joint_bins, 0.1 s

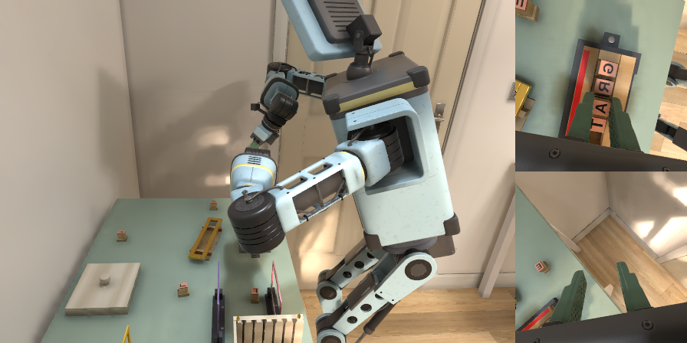R joints 119 27 -97 134 -116 100 121, 411 -105 168, 51 -13 -85, -26 -97 0, 38. L joints 90 45 -86 131 -113 73 10, 364 96 55, 8 -32 -94, -97 -25 0, 19. Torso joints 437. Base. Camera 199 1078 651, 14 -90 -42, -98 -17 4

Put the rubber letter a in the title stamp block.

128 128 128 128 128 128 128 88 128 128 128 128 128 128 128 21 128 128 128 128
